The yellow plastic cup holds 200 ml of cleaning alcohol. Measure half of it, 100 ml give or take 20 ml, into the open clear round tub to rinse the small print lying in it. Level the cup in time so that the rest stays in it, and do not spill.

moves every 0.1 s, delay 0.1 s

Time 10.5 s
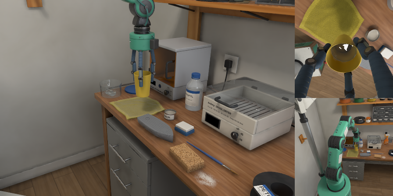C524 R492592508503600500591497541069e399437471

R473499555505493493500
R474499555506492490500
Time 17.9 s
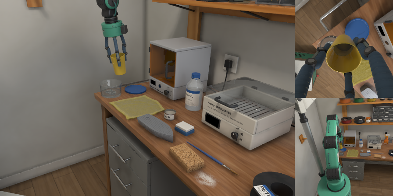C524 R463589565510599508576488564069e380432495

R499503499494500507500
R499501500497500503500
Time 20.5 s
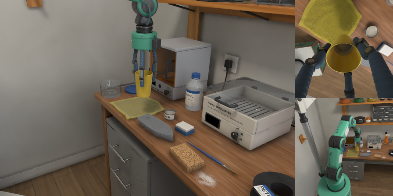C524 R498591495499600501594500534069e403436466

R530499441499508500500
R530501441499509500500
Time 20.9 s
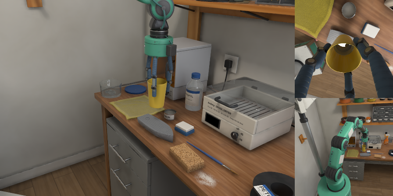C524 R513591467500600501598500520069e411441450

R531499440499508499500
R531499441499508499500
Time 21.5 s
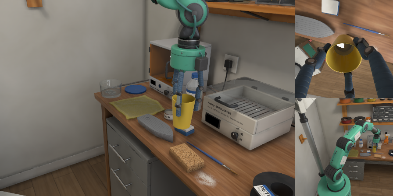C524 R531591432499600501600501503068e421450434

R531499440499509499500
R532501440499508499500
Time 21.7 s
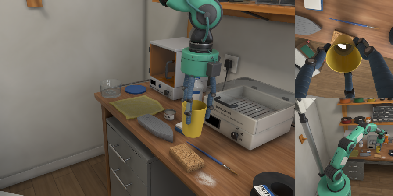C524 R537590419499600501600501496069e424455428

R530503441499508499500
R528514446499507499500
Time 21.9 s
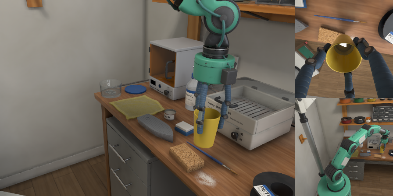C524 R544591406499600501600501490068e428462421

R525529452499506499500
R517541468499504499500
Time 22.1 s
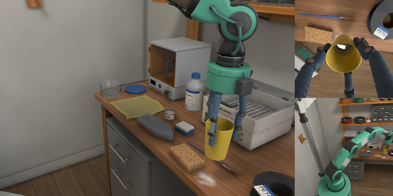C524 R550595394499600500599501485068e432470415

R510544484499503499500
R504537495
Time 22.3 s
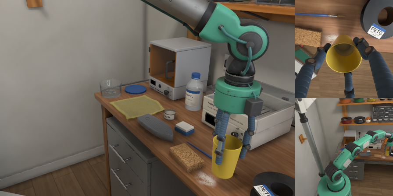C524 R553604388499600500598501482068e436481410

R501526500
R499515502
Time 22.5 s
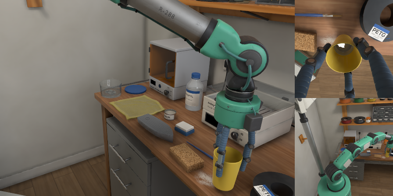C524 R554611387500600500598500481068e438487410

R499511501
R500507500
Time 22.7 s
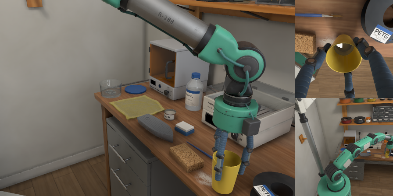C524 R553614388500600499598500481068e438489410

hold
hold
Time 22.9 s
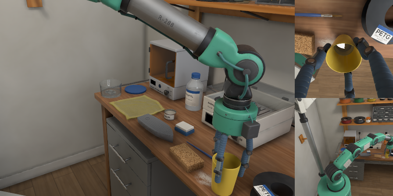C524 R553615388500600500598500482068e438490410

R500500501501500500521
hold
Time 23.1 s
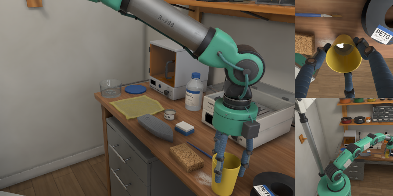C524 R553615388500600500598500482068e438490410

R500500500500500500500
hold
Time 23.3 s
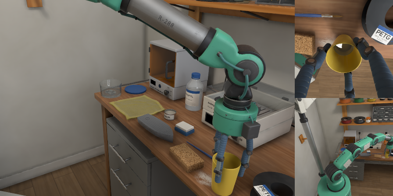C524 R553615388500600500598500482068e438490409

hold
hold
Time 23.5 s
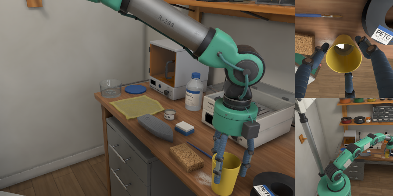C524 R553616388500600500598500482087e438490409

R500498500500500500517
R500492500
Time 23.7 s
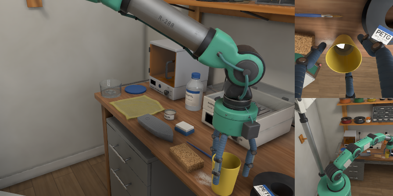C524 R553616388500600500598500482094e438491409

R500483500500500500520
R500470500
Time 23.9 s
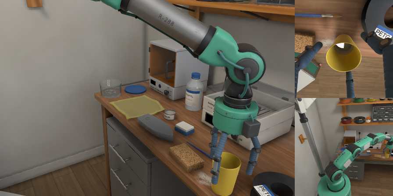C524 R553614388500600500598500482111e438490410

R499460500500500500509
R495454501
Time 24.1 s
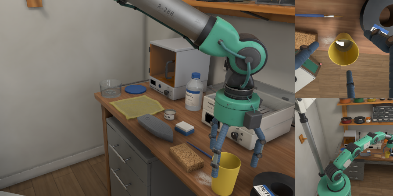C524 R553607388500600500598500482125e437486410

R492455501
R491467502
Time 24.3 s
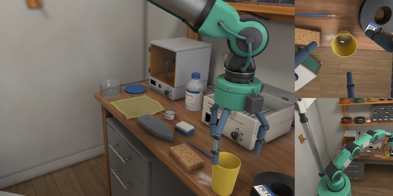C524 R552595388501600500598499482128e434475410

R492479501
R495491501
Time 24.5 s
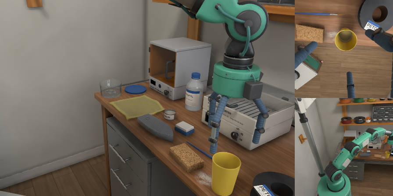C524 R550590388501600500598499482128e433472410

hold
hold
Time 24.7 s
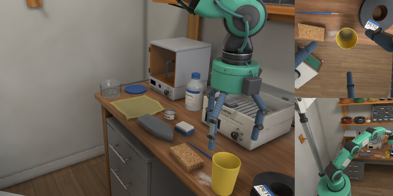C524 R550589388500600500598500482128e432470411

hold
hold
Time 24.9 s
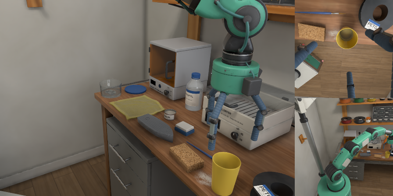C524 R550589389500600500598500482128e432470411

hold
R500500500
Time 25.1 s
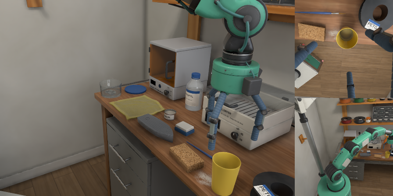C524 R550589389500600500598500482128e432470411

hold
hold
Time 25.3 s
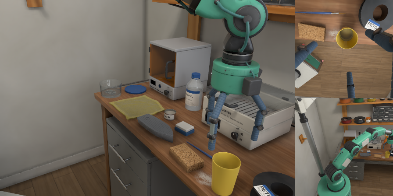C524 R550589389500600500598500482128e432470411

hold
hold
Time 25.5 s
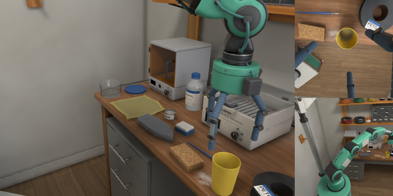C524 R550589389500600500598500482128e432470411

hold
hold
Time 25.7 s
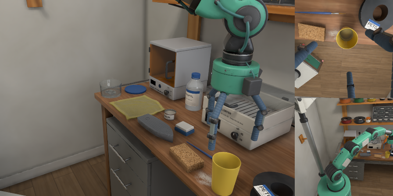C524 R550589389500600500598500482128e432470411

hold
hold
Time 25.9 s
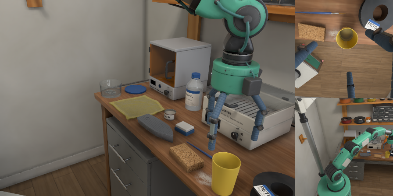C524 R550589389500600500598500482128e432470411

hold
hold
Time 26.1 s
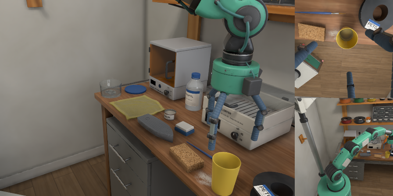C524 R550589389500600500598500482128e432470411

done
